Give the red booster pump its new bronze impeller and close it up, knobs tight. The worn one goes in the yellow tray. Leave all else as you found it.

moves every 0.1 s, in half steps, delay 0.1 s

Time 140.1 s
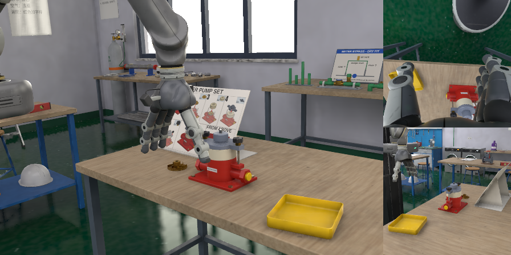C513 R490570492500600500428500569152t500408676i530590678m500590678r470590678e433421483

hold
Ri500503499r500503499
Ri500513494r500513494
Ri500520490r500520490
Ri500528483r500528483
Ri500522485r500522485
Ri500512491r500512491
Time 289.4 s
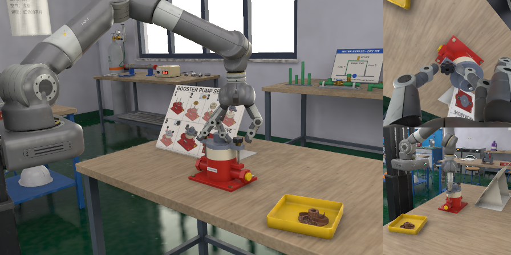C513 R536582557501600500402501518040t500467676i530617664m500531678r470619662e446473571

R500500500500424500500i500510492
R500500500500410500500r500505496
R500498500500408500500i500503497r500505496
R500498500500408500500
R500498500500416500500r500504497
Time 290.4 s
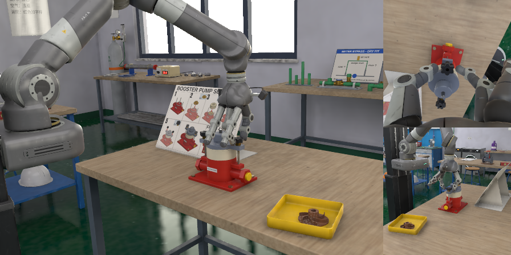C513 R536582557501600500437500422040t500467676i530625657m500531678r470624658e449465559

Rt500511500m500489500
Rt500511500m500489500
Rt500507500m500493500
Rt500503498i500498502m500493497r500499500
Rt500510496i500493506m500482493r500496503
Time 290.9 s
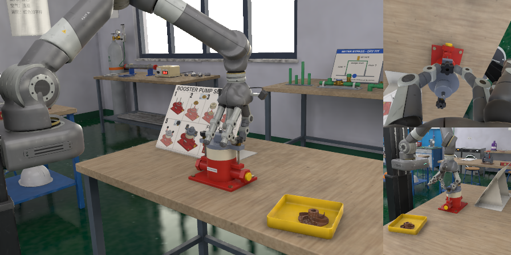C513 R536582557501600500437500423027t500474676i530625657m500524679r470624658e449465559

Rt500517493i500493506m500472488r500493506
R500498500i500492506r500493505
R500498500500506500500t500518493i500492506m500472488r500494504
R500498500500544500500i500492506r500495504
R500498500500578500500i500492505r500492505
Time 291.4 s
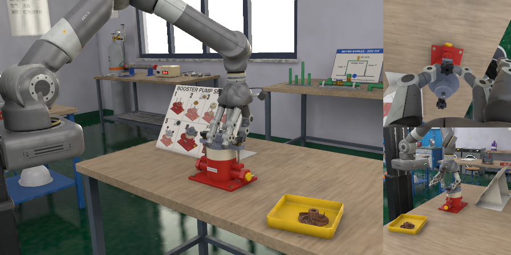C513 R536582557500600500432500427024t500475675i530614665m500522677r470612667e449465559

R500498500500560500500i500492505r500492505
Ri500492505r500495503
Ri500492505r500495503
Ri500492504r500496502
hold
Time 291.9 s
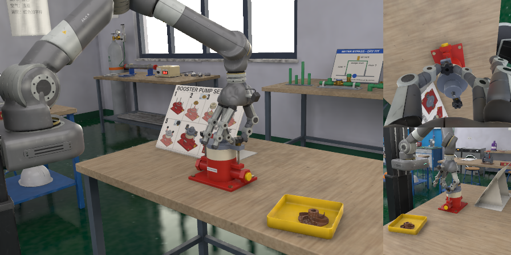C513 R536582557500600500412500452024t500475675i530602673m500523678r470603673e448468564

hold
Ri500496502r500497501
R500496500
Ri500497501r500497501
Rr500496501
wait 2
Rt500509497m500485495r500501500
R500494498t500499500m500499500
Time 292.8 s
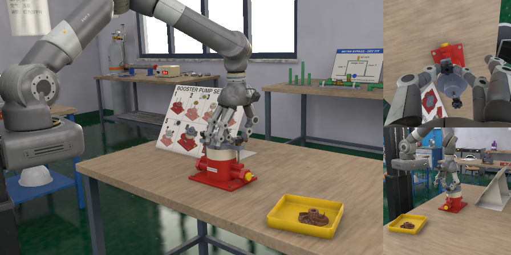C513 R536582557500600500412500452025t500475675i530594676m500523678r470594676e448467564

R500492498t500498500m500501500
R500488500t500498500m500502500
R500474500t500498499m500502499
R500460500500494500500
R498462502500456500500t500499500i500510495m500503500r500510495
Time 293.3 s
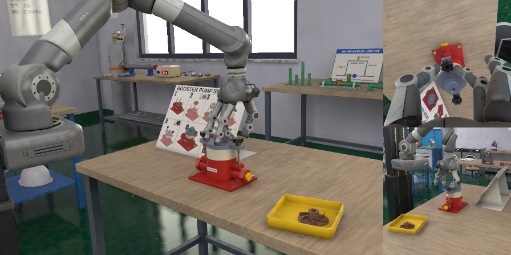C513 R536577557501600500412500453031t500472675i530594676m500525678r470596676e447466563

R494474504500414500500t500499500i500520489r500517491
R490482507500398502500t500499501i500520489r500517490
R487484511500396502500t500499501i500519487r500516489
R483486517500394500500i500512491r500512491
R478490522500394500500i500508493r500510492
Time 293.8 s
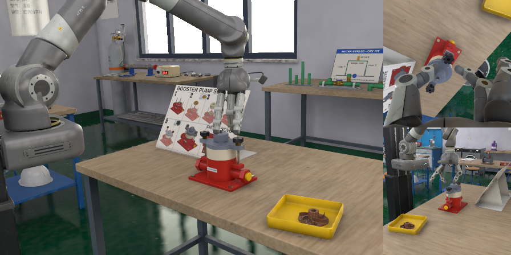C513 R534571559500600500478500403035t500470676i530618663m500528678r470616664e446458554

R476494524500396500500i500505496
R474496524500396500500
R472498526500396500500r500502498
R472500526500396500500
R472502526500394502500
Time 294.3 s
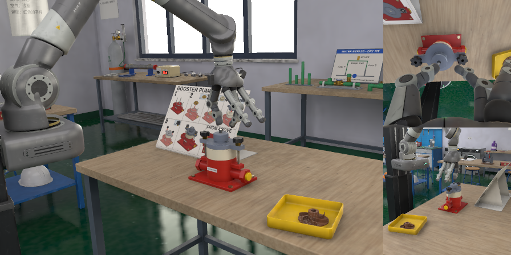C513 R526570566501600500572499430035t500470676i530625657m500528678r470623659e443452546

R474502526500396502500
R474504524500396500500r500503497
R472504526500396500500
R474504526500396500500
R476506524500396500500
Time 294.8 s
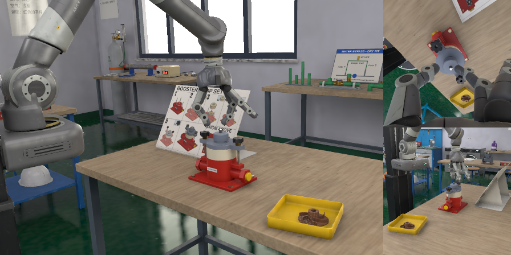C513 R519570574501600500597499526035t500470676i530625657m500528678r470623659e442449540

R476506522500396500500
R478506522498396500500
R481506517498396500500
R483506515500396502500
R485504513500394502500
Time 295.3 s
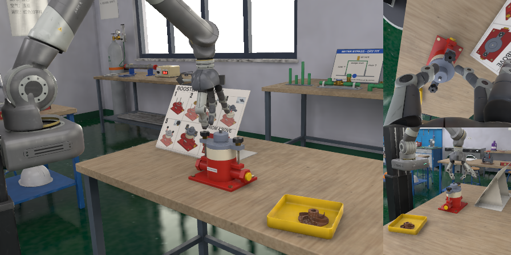C513 R513572580501600500528500596035t500470676i530625657m500528678r470622659e444448535

R489504511500394500500
R491502511500396500500
R492502507500404500500
R496502502500440500500
hold
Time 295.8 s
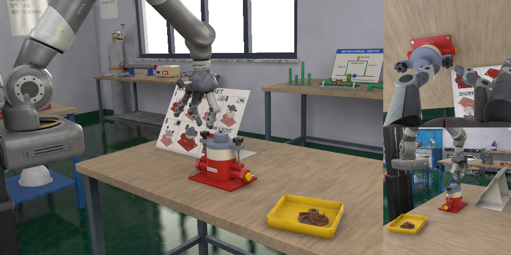C513 R510573582501600500438500578035t500470676i530625657m500528678r470622659e447448531

hold
hold
R500498500
R500498500500500500500
hold
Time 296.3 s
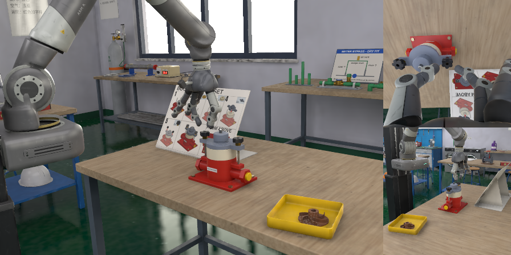C513 R510573582500600500436500577035t500470676i530625657m500528678r470622659e447448530

R500500500
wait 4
R500502500
hold
hold
hold
R500518500
R500534502
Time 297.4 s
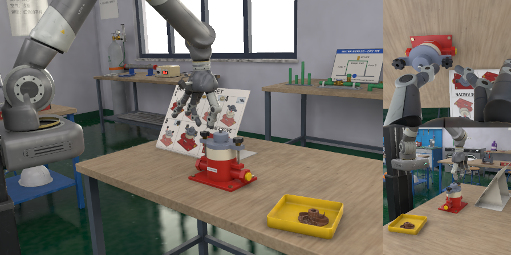C513 R510573582500600500436500576035t500470676i530625657m500528678r470622659e447448530

R500536502
R500528500
R500516498
hold
hold
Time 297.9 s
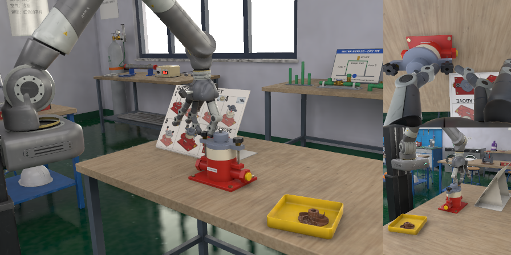C513 R510581582500600500436500576035t500470676i530625657m500528678r470622659e451451532

hold
Rt500509500m500492500r500502498
Rt500503499m500497499
Rt500509497i500497502m500487496r500499500
Rt500503499i500499500m500495499r500503497
Rt500510497i500498502m500485495r500501499
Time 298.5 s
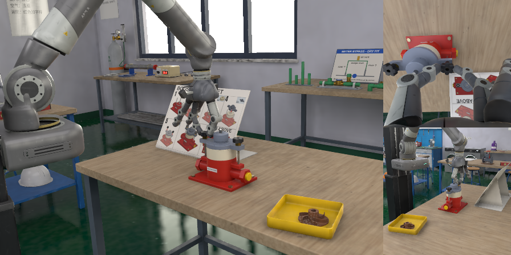C513 R510581582500600500436500576026t500474675i530623659m500524677r470619662e451451532

Rt500516495i500493506m500475491r500499501
R500500500500522500500t500519493i500492506m500472488r500495504
R500498500500562500500i500492506r500493505
R500498500500590500500i500492506r500493505
R500498500500598500500i500492505r500494504
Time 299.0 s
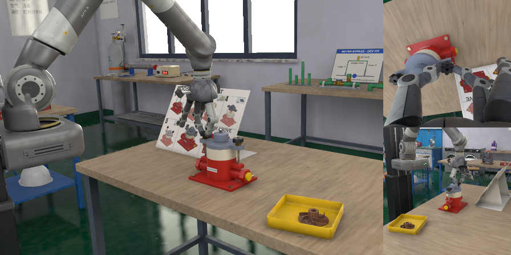C513 R510581582500600500462500593023t500476675i530614665m500522677r470613667e450451533

R500498500500596500500i500492505r500493505
R500498500500596500500i500492505r500493504
R500498500500598500500i500492505r500496503
R500498500500598500500i500492505r500499500
R500498500500596500500r500498501
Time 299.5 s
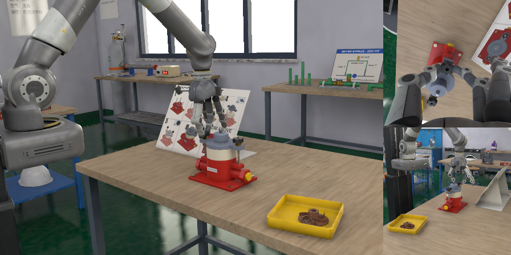C513 R510581582500600500553500585023t500476675i530602673m500522677r470606672e446451540

R500500500500596500500i500497501r500501499
R500500500500598500500
R500498500500598500500
R500498500500596500500i500497501
R500500500500596500500
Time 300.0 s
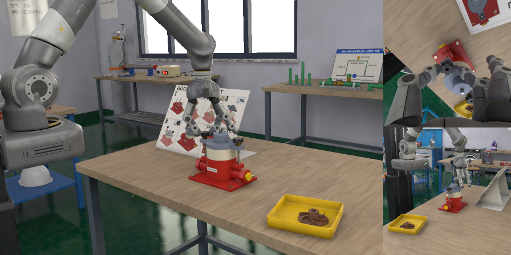C513 R510581582500600500600500507023t500476675i530598675m500522677r470602674e442451546

R500498500498574500500
R500498500498534500500
hold
hold
R500498500500530500500
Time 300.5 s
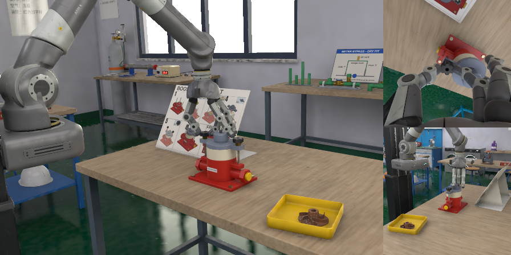C513 R510581583500600500594500465023t500476675i530595676m500522677r470604673e439452550

R500498500500554500500
R500500500500538500500
R500498500502514500500
hold
hold
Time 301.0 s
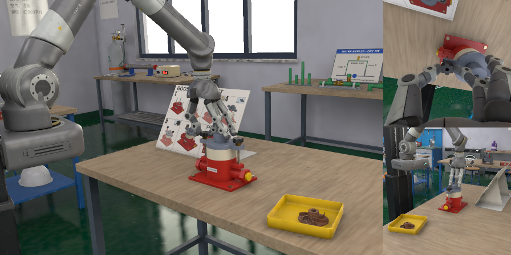C513 R510581582500600500582500443023t500476675i530595676m500522677r470604673e438452552

hold
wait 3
R500498500500530500500
R500498500500554500500
R500498500500538502500
R500498500500514502500
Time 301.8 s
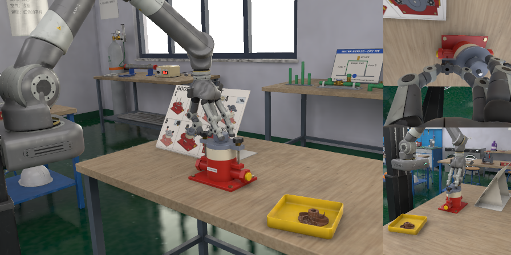C513 R510581583501600500567499426023t500476675i530595676m500522677r470603673e436453554

hold
hold
R500498498502520500500
R500498498502536500500
R500498500500528502500
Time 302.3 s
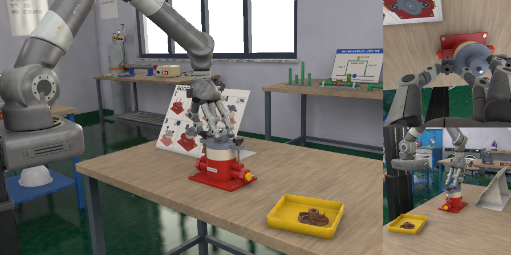C513 R510581582501600500559499419023t500475675i530600674m500522677r470603673e436453555

R500498500500512502500
hold
hold
R500498500502522500500
R500498500502536500500
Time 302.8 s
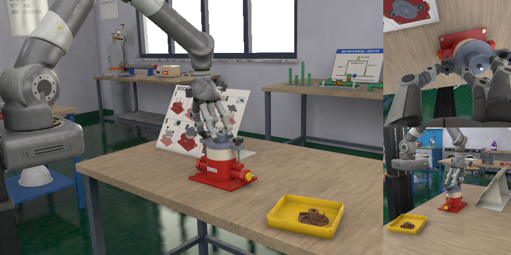C513 R510581582500600500552500414023t500475675i530602673m500522677r470603673e436453556

R498498500500526500500
hold
hold
R500498500500520502500
R500498500500536500500
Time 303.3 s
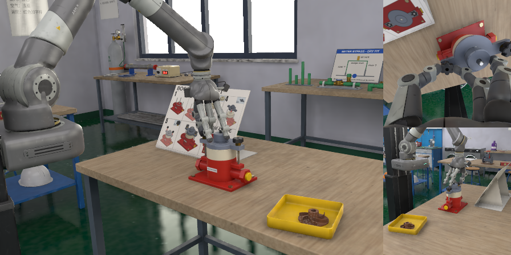C513 R510581582500600500537500407023t500475675i530601673m500522677r470603673e435454557

R500498500500526500500
hold
hold
R500498500500532500500
R500498500500554500500
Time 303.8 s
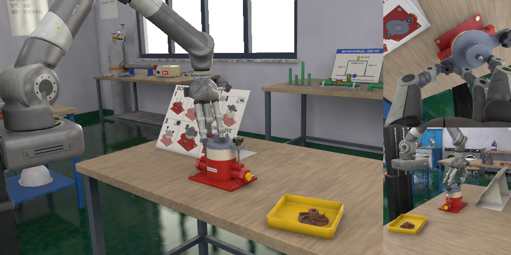C513 R510581582500600500521500402024t500475675i530596675m500522677r470603673e434454559

R500498500500540500500
hold
hold
R492498497t500514495m500478492r500504498
R492496497t500505499m500492498r500501499
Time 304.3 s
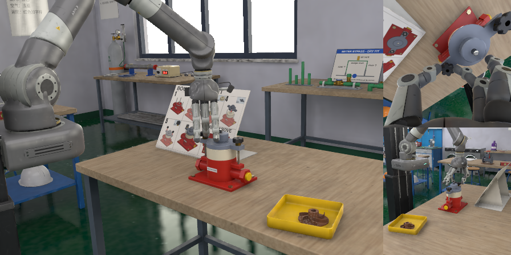C513 R511581583500600500499500400026t500475675i530595676m500523678r470603674e433455561

R492494499t500499500m500501500r500501500
R492490499t500498500m500502500r500499501
R494472498t500498499m500503499r500496503
R496454498t500497499m500503499r500496502
R491440489t500488500i500514492m500511500r500510493
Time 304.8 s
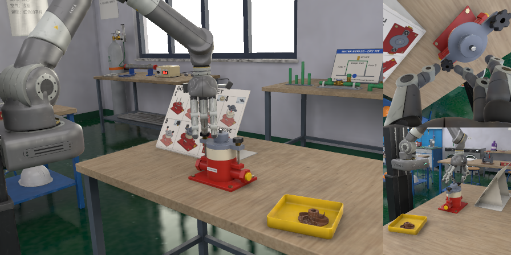C513 R510577583500600500498500400032t500472675i530595676m500526678r470603674e431454560

R480434477t500486500i500517491m500513500r500514491
R465436465i500517490r500522484
R454442455i500515490m500506500r500514489
R454454451i500513490
R456464453i500510492r500505496
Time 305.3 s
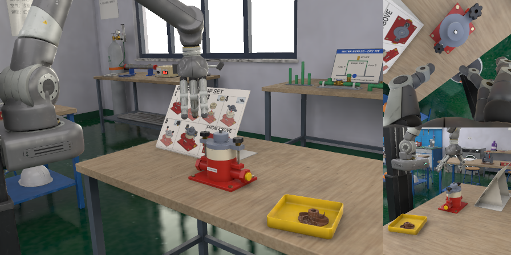C513 R502560574501600500498500400058t500458675i530616664m500540678r470614666e421443548

R465476463i500506495r500506495
R474484474
R487494487
Rr500505496
hold
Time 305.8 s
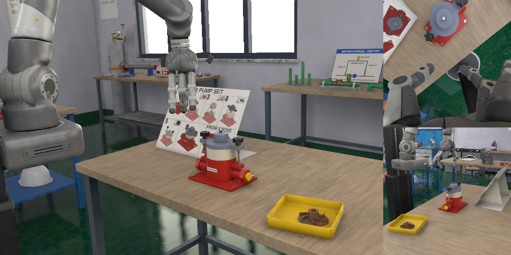C513 R494555566500600500498500400059t500457675i530625657m500540678r470615665e414437536

R500500500r500505496
Rr500505496
Rr500505496
Rr500505495
hold
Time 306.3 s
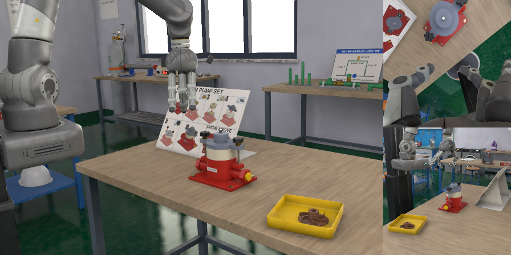C513 R494555566500600500498500400059t500457675i530625657m500540678r470622660e414437536

hold
hold
hold
hold
hold
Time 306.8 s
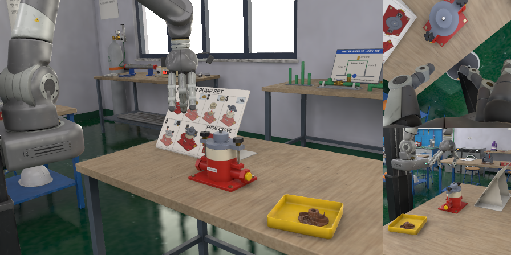C513 R494555567500600500498500400059t500457675i530625657m500540678r470624657e414437536

hold
hold
hold
hold
hold
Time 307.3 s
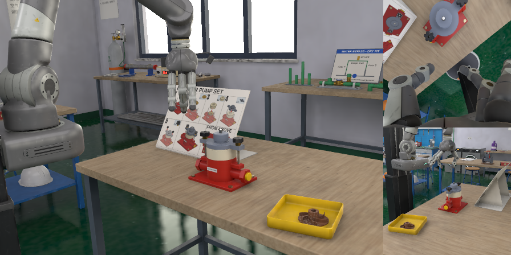C513 R494555567500600500498500400059t500457675i530625657m500540678r470624657e414437536

done
